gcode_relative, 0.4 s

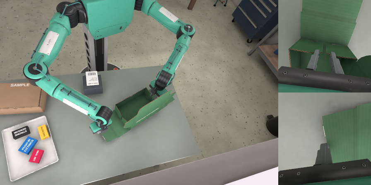R 673 -369 43, 0 -16 -99, -5 99 -16, 0. L 651 42 81, 2 -7 -100, 100 6 1, 29. Base. Camera 976 -490 1058, -35 40 -85, 54 82 17

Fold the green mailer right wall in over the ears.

T1 G91 G1 X-1.6 Y23.6 Z28.2 A13.8 B1.1 C0.0 S0.0
T2 G91 G1 X0.0 Y0.0 Z0.0 A0.0 B0.0 C0.0 S31.2
